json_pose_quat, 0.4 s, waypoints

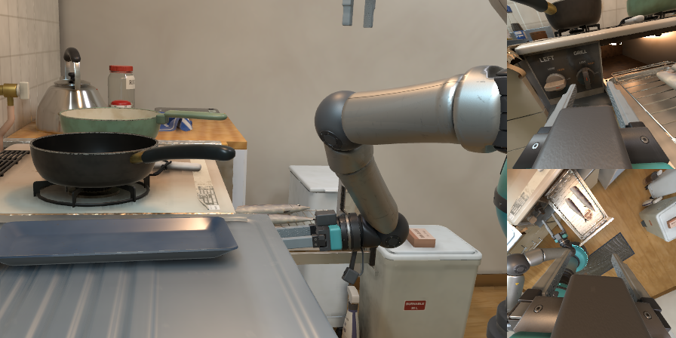R 437 -191 1109, 0 0 -100, 0 -100 0, 80. L 466 64 711, 81 58 -13, 57 -82 -6, 59. Camera -108 885 1061, 58 -79 -21, -80 -60 4
{"right": {"position": [0.437, -0.191, 1.109], "rotation": [0.000, 1.000, 0.000, 0.000], "gripper": 0.080}, "left": {"position": [0.466, 0.064, 0.711], "rotation": [0.220, -0.723, -0.208, -0.621], "gripper": 0.059}}

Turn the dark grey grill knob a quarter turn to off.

{"right": {"position": [0.438, -0.190, 1.109]}, "left": {"position": [0.469, 0.067, 0.698], "rotation": [0.221, -0.693, -0.224, -0.649]}}
